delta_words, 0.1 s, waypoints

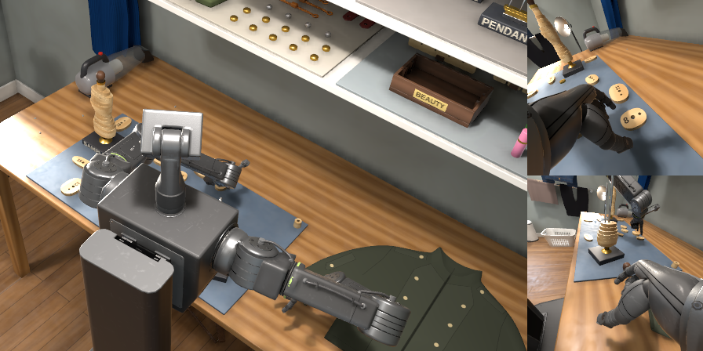R 217 1487 1033, -50 85 -19, -36 0 93, 39, tips 12 4 105, 13 75 106, 6 36 62, -8 34 55, -18 33 50. L 28 1528 1522, 27 91 31, 76 0 -65, 38, tips 12 -5 104, 12 -74 105, 5 -36 62, -8 -34 56, -18 -32 50. Base. Camera 1596, 8 70 71, 99 -11 0

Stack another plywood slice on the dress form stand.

R right 0t500500500i500500500m500501499r500500499l500500500 L right 1 down 8 away 11 tipaway 0t499501500i500500500m500500500r500500499l501499499 B500499501
